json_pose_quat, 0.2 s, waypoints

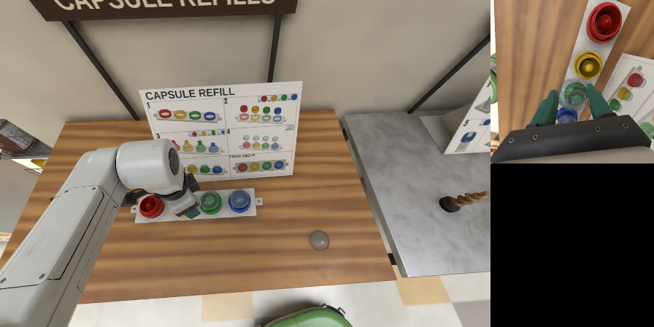R 685 284 108, -1 0 -100, 96 29 -1, 55. Base. Head -15 62. Camera 504 179 609, 45 -12 -88, -26 -97 0
{"arm": {"position": [0.685, 0.284, 0.108], "rotation": [0.001, -0.595, -0.804, 0.004], "gripper": 0.055}, "base": [0.000, 0.000, 0.000], "head": [-0.262, 1.081]}

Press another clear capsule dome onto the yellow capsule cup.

{"arm": {"position": [0.712, 0.316, 0.094], "rotation": [0.000, -0.595, -0.804, 0.000], "gripper": 0.044}, "head": [-0.262, 1.079]}
